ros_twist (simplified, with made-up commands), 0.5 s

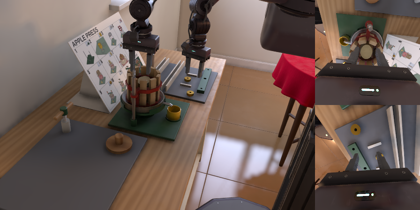R 391 -307 84, 0 1 -100, 98 -21 0, 50. L 499 0 208, 0 0 -100, 99 11 0, 46. Base. Camera 99 827 663, 31 -78 -55, -92 -40 5

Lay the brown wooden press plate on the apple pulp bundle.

right_twist: {linear: {x: 0.000, y: 0.001, z: 0.000}, angular: {x: 0.00, y: 0.00, z: 0.00}}
right_gripper: {position: 0.050}
left_twist: {linear: {x: -0.018, y: 0.221, z: -0.068}, angular: {x: 0.00, y: 0.00, z: 0.00}}
left_gripper: {position: 0.046}
cmd_vel: {linear: {x: 0.000, y: 0.000}, angular: {z: 0.000}}
